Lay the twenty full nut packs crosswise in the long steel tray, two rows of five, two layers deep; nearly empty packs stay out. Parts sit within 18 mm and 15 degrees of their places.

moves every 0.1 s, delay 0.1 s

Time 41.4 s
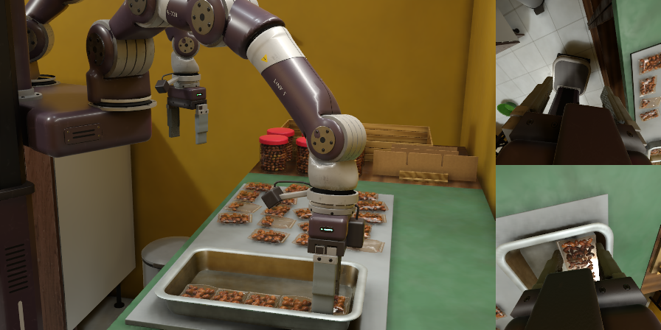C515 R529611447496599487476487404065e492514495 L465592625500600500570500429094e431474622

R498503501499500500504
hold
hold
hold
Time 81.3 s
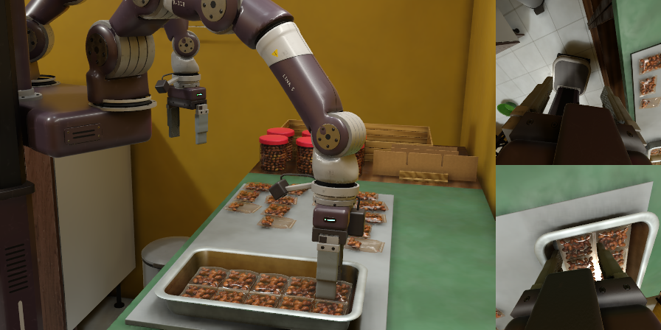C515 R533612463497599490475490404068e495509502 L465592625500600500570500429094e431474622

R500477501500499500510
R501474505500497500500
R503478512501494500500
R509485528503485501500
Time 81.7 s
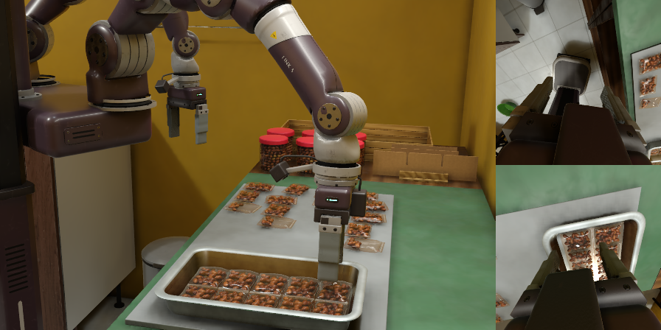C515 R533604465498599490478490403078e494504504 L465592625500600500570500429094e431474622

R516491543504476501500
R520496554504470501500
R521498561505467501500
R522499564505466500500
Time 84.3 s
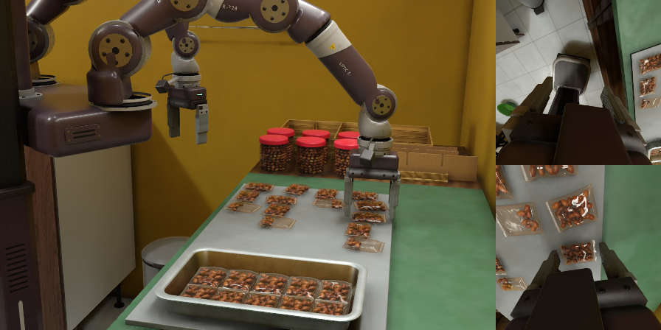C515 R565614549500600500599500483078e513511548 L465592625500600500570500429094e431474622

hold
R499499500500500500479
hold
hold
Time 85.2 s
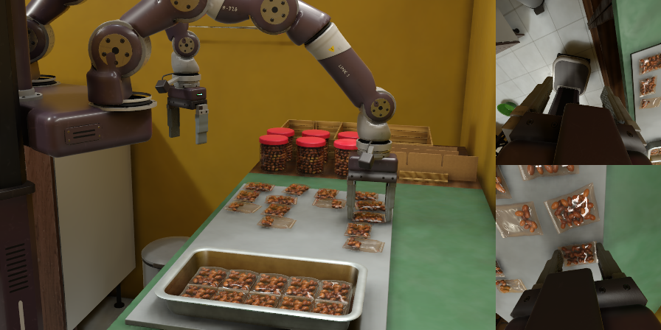C515 R565615549500600500599500483065e513512548 L465592625500600500570500429094e431474622

hold
R499497500500500500490
R499489500
R498479499
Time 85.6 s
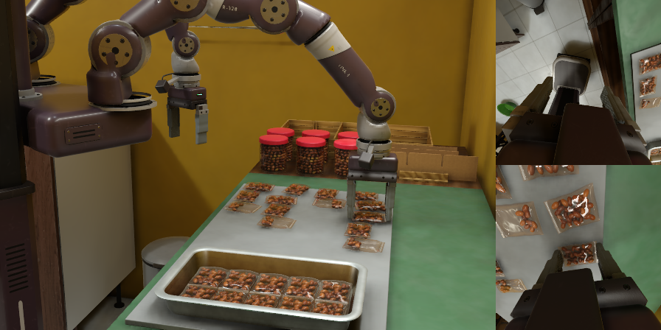C515 R565614549500600500599500483065e513511548 L465592625500600500570500429094e431474622

R496471496500502500500
R490468491500505500500
R480470478500511501500e483473488
R468475465500518501500e479472481
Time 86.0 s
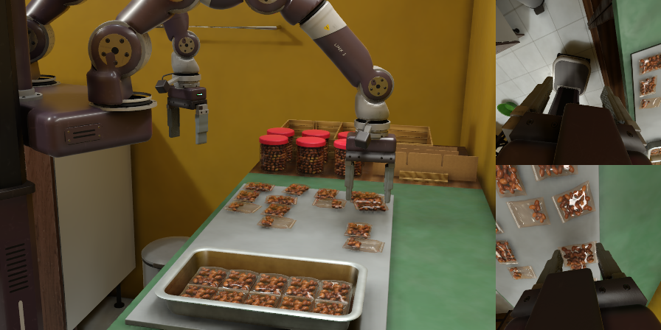C515 R562603546501600500598499478065e509503547 L465592625500600500570500429094e431474622

R460485456500523501500e477474476
R456493451499526501500e478479474
R454499450499526501500e478486473
R454499449499527501500
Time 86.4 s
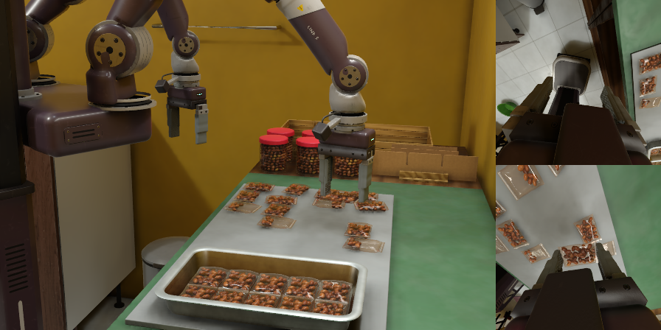C515 R543598525501600500582499443065e497490535 L465592625500600500570500429094e431474622

R454499449499527501500
R453500449499526501500
R453501449499526501500
R454502449499527501500
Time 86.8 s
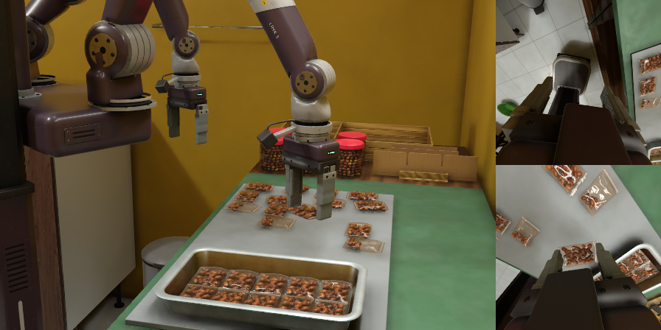C515 R527598506501600500558500419065e489486526 L465592625500600500570500429094e431474622

R454504449499527501500
R454505449498526501500
R454505449498526501500
R454505450498526501500
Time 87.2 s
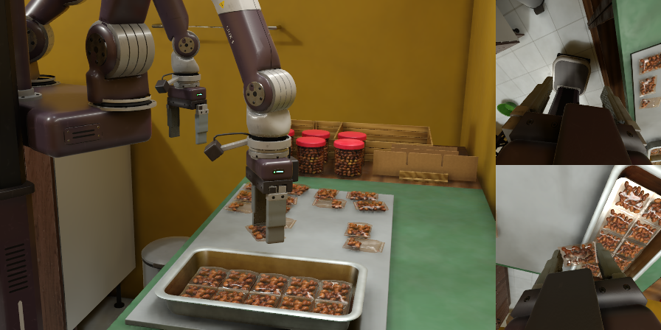C515 R508600485501600500523500403065e480486513 L465592625500600500570500429094e431474622

R455505450498526501500
R459505454498524501500
R466505462498520501500
R474504472498515500500
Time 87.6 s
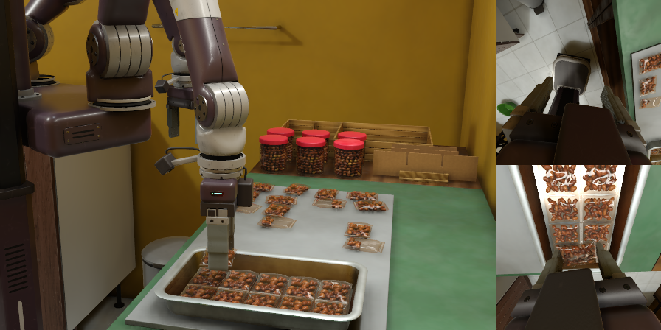C515 R490603465500600499487499401065e470488501 L465592625500600500570500429094e431474622

R484502483498509500500
R491500491499505501500
hold
hold
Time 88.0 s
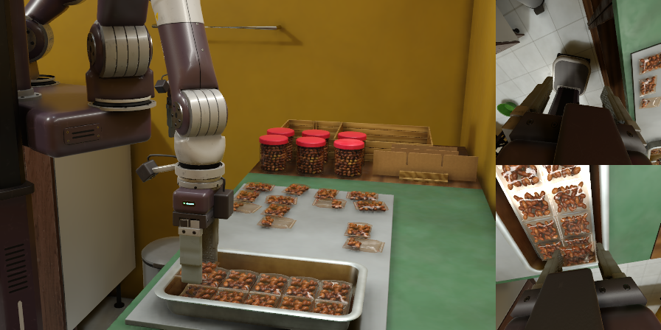C515 R484603458499600497475497403065e466491497 L465592625500600500570500429094e431474622

hold
hold
hold
R499504500
R499509500
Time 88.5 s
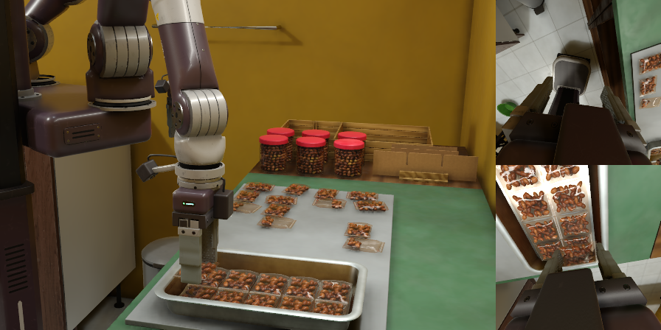C515 R484604458499600497475497403065e466491497 L465592625500600500570500429094e431474622

R498512500499500499500
R497511501499500499500
R497508501
R498505501500500500510
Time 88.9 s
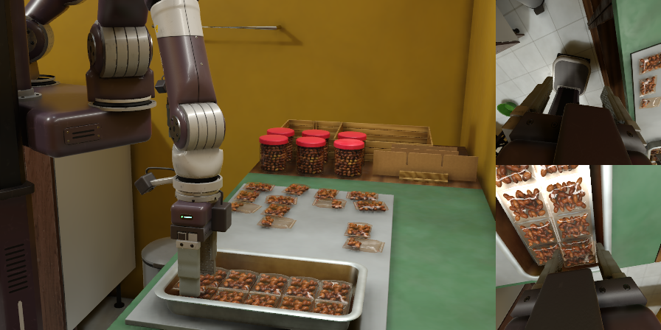C515 R484609458499600497475497403065e467494495 L465592625500600500570500429094e431474622

R498502501500500500504
hold
hold
hold
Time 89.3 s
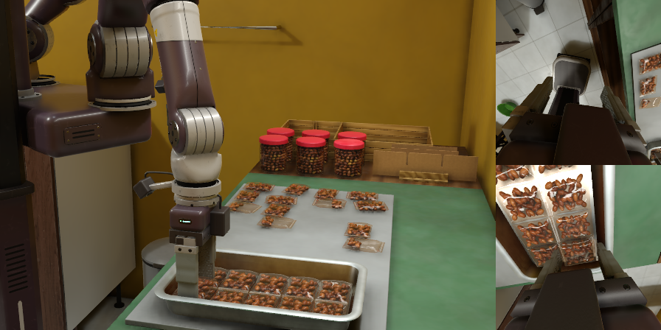C515 R483610458499600497475497403069e467495494 L465592625500600500570500429094e431474622

hold
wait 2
R500490501
R500480501500500500509
R501477505500498500500
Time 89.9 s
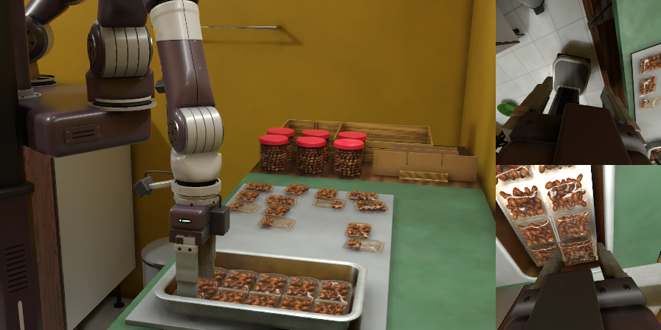C515 R483609458499600497475497403069e466494495 L465592625500600500570500429094e431474622

R503481513500495500500
R509487529501488500500
R514492545501481500500
R518496557501477501500
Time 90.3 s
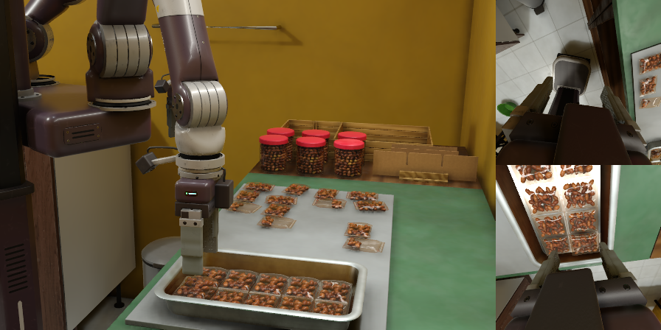C515 R485601464500600497484497401078e466487501 L465592625500600500570500429094e431474622

R519498563502475501500
R520500565502473500500
R520500565502473499500e513494534
R519499564502473499500e512496534
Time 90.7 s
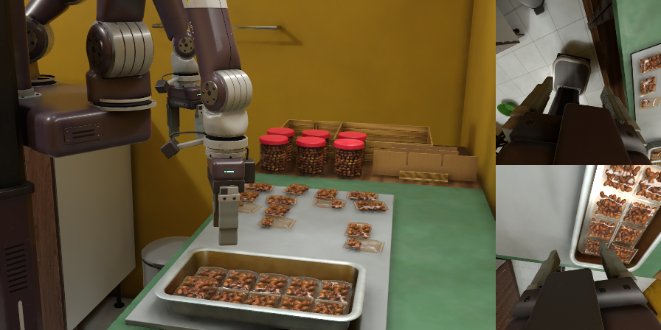C515 R494600490499600497520498402078e472481514 L465592625500600500570500429094e431474622

R519500565502473500500e513496535
R519501565502473500500e515498535
R521503566502473500500e515501536
R521504566502473500500e515504536
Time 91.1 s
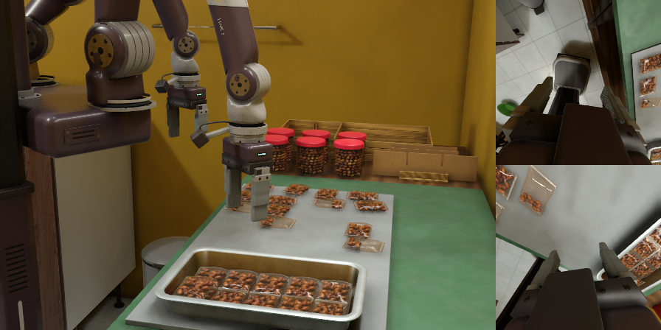C515 R502600517500600498556498417078e477480530 L465592625500600500570500429094e431474622

R520505566502473500500e514507536 Le500501500
R519506565502473499500
R519506565502473499500
R519506563502474500500
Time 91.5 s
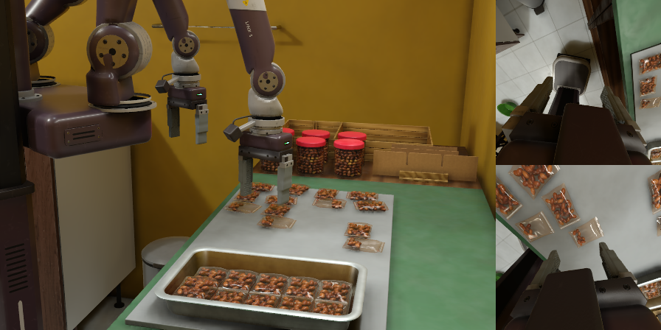C515 R512603548500600498587499450078e485483551 L465592625500600500570500429094e431474621

R518506559502476500500
R515505549502480500500
R511503537502485499500
R506502523502491499500
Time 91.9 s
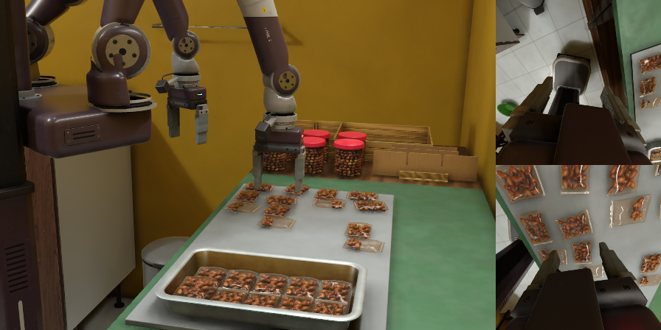C515 R519605569500600498597500477078e488487561 L465592625500600500570500429094e431474621

R503500512502495500500
hold
R500499501
hold
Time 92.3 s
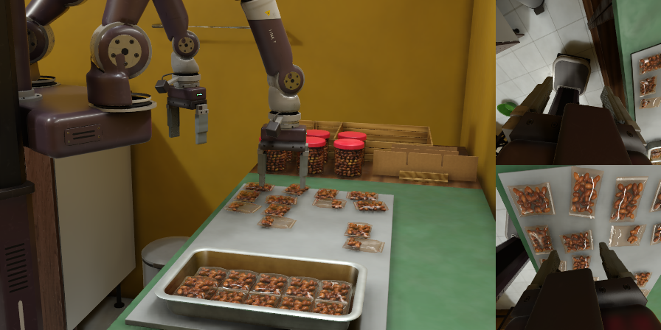C515 R521606575500600500599500487078e489488564 L465592625500600500570500429094e431474621

hold
hold
R498510501500500499500
R498521501
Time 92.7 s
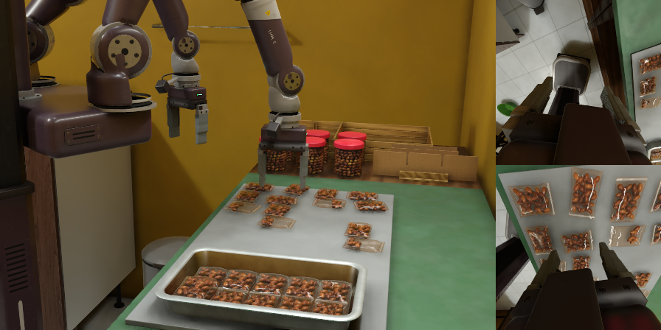C515 R521606575500600500599500486078e489488564 L465592625500600500570500429094e431474621

R498522501
R499515500
R499507500
hold
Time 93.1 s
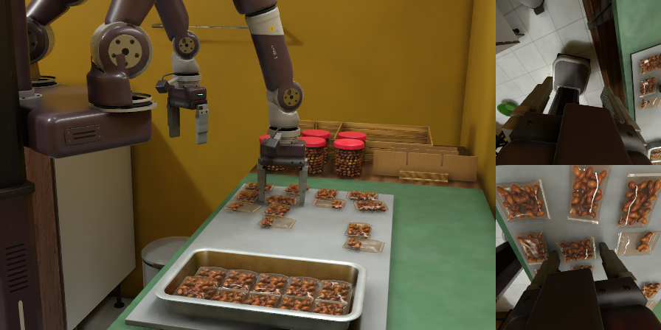C515 R521615575500600500599500487078e493495566 L465592625500600500570500429094e431474621

R498499500
R498499500500500500479
hold
hold
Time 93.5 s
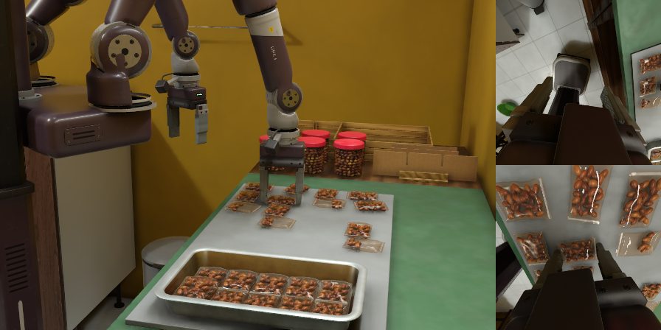C515 R521615575500600500599500487065e493495566 L465592625500600500570500429094e431474621

hold
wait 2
R499489500
R499479499
R498472495500502500500
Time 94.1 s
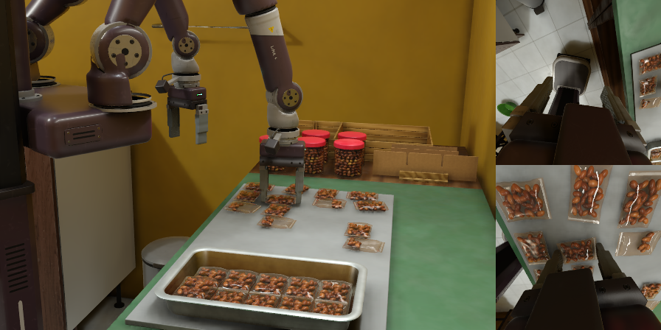C515 R521614575500600500599500486065e492494565 L465592625500600500570500429094e431474621

R496469488500506500500
R493470471500512500500
R489476454500518501500
R486486441499524501500
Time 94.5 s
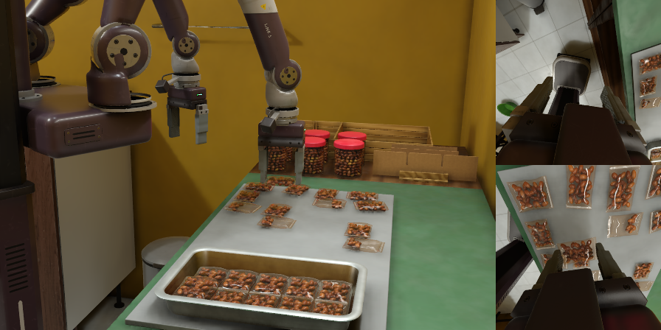C515 R520602569501600501598499478065e486484560 L465592625500600500570500429094e431474621

R485494436499526500500
R484499434499527500500
R484500433498527501500
R484499433498527501500
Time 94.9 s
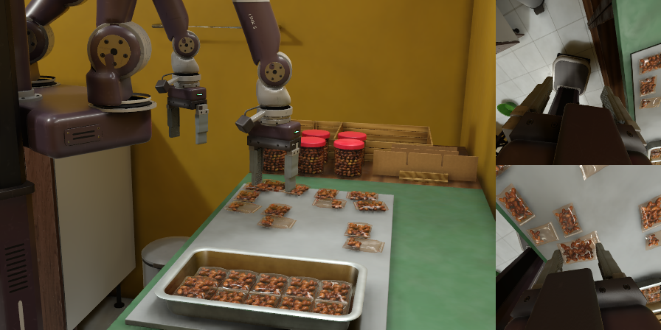C515 R514598543501600502583500444065e482479544 L465592625500600500570500429094e431474621

R484499433498527500500
R484501434498527500500
R484503433498527501500
R483504432498527501500
